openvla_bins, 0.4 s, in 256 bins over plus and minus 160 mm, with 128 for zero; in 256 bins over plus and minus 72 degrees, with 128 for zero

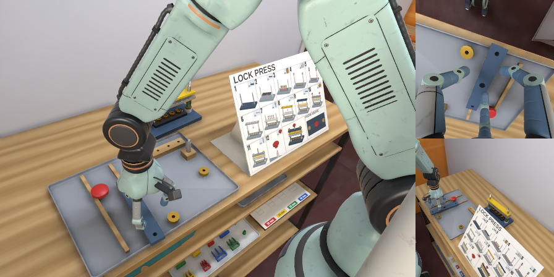R -140 159 647, -3 74 67, -90 27 -34, 62, tips 0 -39 146, 34 20 147, -33 19 146. Base. Camera 612, 9 -76 -64

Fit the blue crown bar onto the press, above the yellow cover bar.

120 116 138 130 75 85 112 128 128 128 128 128 128 128 128 128 128 128 128
